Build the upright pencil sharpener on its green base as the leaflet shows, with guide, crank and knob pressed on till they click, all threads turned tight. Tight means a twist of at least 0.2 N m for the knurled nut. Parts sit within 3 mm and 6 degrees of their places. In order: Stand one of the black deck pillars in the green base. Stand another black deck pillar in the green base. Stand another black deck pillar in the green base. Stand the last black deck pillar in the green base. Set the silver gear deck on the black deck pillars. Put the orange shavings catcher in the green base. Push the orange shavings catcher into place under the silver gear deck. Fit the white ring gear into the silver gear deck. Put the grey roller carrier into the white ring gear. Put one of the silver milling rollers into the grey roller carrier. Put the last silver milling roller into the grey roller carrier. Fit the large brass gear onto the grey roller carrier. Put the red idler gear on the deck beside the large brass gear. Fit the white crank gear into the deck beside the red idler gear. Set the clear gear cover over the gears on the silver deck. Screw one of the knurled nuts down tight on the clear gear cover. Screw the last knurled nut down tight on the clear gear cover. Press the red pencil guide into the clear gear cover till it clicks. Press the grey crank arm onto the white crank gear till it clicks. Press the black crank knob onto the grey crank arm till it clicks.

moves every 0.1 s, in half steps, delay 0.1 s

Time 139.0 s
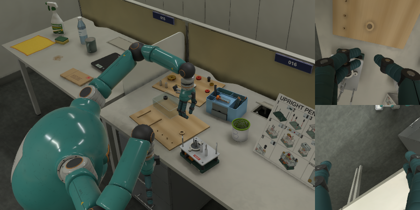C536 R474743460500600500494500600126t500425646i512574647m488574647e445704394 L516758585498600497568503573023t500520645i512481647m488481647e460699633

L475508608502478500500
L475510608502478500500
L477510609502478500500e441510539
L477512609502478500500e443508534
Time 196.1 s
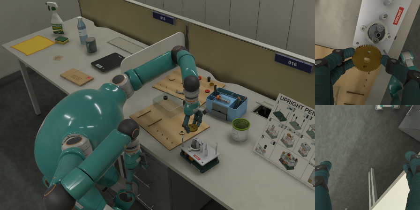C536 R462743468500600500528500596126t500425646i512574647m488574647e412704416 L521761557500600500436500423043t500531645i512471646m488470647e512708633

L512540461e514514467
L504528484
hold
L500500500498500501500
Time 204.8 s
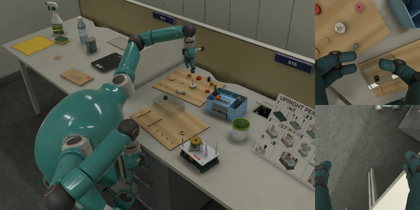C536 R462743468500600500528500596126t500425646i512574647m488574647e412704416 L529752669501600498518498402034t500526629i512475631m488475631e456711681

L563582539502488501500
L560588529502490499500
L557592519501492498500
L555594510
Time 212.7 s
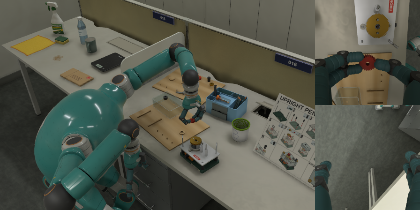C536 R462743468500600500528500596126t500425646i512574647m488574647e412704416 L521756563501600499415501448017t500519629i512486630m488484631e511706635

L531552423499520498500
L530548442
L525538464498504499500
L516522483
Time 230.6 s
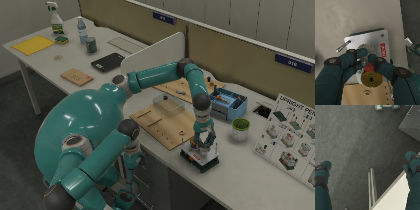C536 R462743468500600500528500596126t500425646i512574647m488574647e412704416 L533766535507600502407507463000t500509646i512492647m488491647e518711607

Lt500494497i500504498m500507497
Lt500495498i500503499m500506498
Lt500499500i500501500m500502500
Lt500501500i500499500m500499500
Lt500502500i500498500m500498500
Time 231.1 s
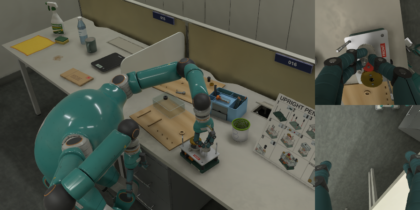C536 R462743468500600500528500596126t500425646i512574647m488574647e412704416 L533766535507600502407507463000t500509646i512492647m488491647e518711607

Lt500504500i500496500m500497500
Lt500505500i500495500m500496500
Lt500512499i500487499m500487499
Lt500518500i500478499m500480499
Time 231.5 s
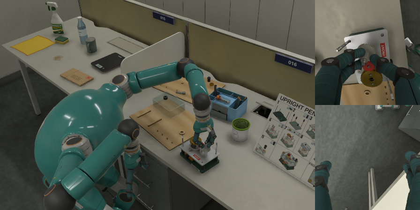C536 R462743468500600500528500596126t500425646i512574647m488574647e412704416 L532766535507600502407507463010t500514646i512487647m488487647e518711607

Lt500523500i500471498m500476499
Lt500526500i500474500m500474500
Lt500527500i500475500m500474500
Lt500525500i500476501m500473500
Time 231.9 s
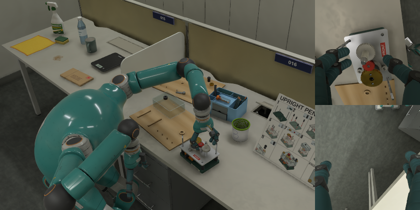C536 R462743468500600500528500596126t500425646i512574647m488574647e412704416 L532766535506600503407507463064t500541646i512459646m488459647e518711607

Lt500527500i500466499m500475500
Lt500518499i500464496
Li500462492m500491499
Lt500504499i500462488
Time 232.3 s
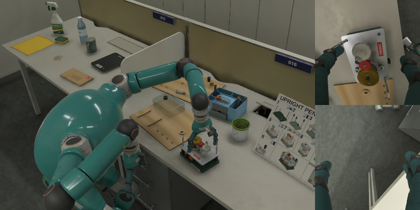C536 R462743468500600500529500596126t500425646i512574647m488574647e412704416 L531765535506600502407507463111t500569646i512450651m488432647e518711607

Li500462486
Li500462485m500499500
Li500464484
Li500467483
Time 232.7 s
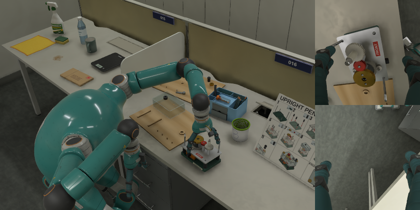C536 R462743468500600500529500596126t500425646i512574647m488574647e412704416 L531766535506600502407506463125t500573645i512432649m488429647e518711607

Li500472483
Li500476484
L509494504
L509478504i500477486
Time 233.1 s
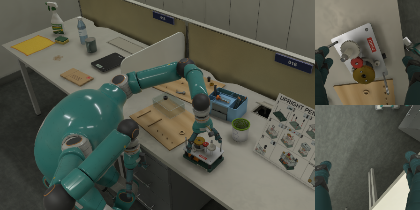C536 R462743468500600500528500596126t500425646i512574647m488574647e412704416 L531766535505600502407506463126t500573645i512425645m488429647e518711607

L508462508i500479488
L498450523i500495497
L485448544502498499500i500517509
L474462571504496501500i500521511
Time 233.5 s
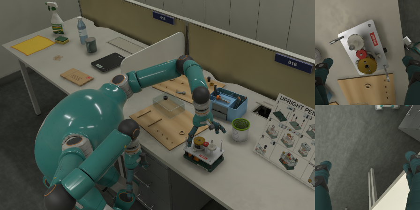C536 R463743468500600500528500596126t500425646i512574647m488574647e412704416 L531758538506600502408507463126t500573645i512408636m488429647e518708609

L467482592505494505500i500517508e482486580
L466496601506492507500i500509504e476488587
L466502603508492506500
L466504603508492506500i500502501
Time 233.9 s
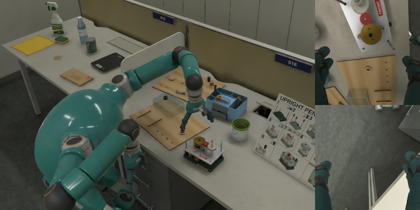C536 R462743468500600500528500596126t500425646i512574647m488574647e412704416 L525754555504600506409506459126t500573645i512427645m488429647e514705625

L466506601506492507500
L466510601506492507500
L464512603508492506500
L466512601508492506500
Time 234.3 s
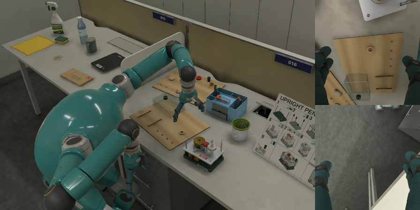C536 R462743468500600500528500596126t500425646i512574647m488574647e412704416 L517756580499599511412505453126t500572645i512429646m488429647e505706645

L466514601506492507500
L466516601506494507500
L466516601506494507500
L467518600506492507500
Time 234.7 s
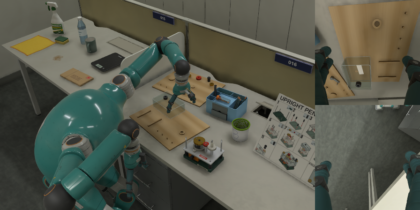C536 R462743468500600500528500596126t500425646i512574647m488574647e412704416 L509759603494599515414503449126t500572645i512429646m488429647e491708662

L467520600506492507500
L467524600506492507500
L467528598508492506500e405508545
L468530596508494506500
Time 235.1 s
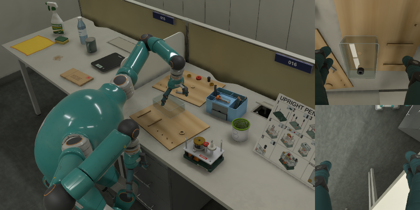C536 R462743468500600500528500596126t500425646i512574647m488574647e412704416 L502763622489598518417501444126t500572645i512429646m488429647e471709676

L471532589505494505500
L475532573
L481526551502498501500
L490514525
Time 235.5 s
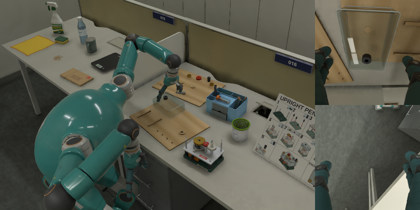C536 R462743468500600500528500596126t500425646i512574647m488574647e412704416 L495771642485597520420500441126t500573645i512429646m488429647e452710682

hold
hold
L502500499
L500504500
L499520496
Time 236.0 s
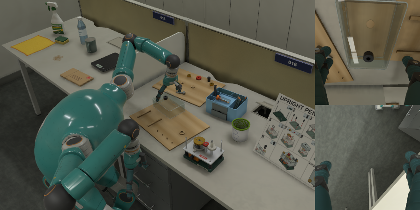C536 R462743468500600500528500596126t500425646i512574647m488574647e412704416 L494772644485597521420500441126t500573645i512429646m488429647e449710682

L498536494500498500500
L499544496e512504499
L499546498e512504499
L499538498e508502500
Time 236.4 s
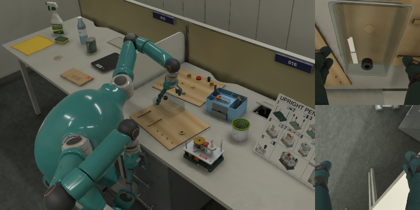C536 R462743468500600500528500596126t500425646i512574647m488574647e412704416 L494777643484597521420500440126t500573645i512429646m488429647e450710682

L500526500
L500514500
L500504500
hold
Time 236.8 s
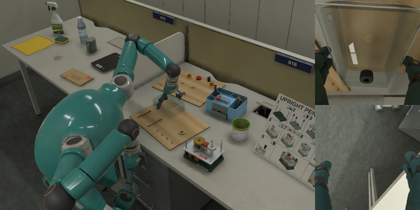C536 R462743468500600500528500596126t500425646i512574647m488574647e412704416 L494784643484597521420500440126t500573645i512429646m488429647e452710682

hold
Lt500496500i500505500m500504500
Lt500495500m500505500
Lt500495500i500505500
Lt500496500i500505500m500504500
Lt500497500i500505500m500504500
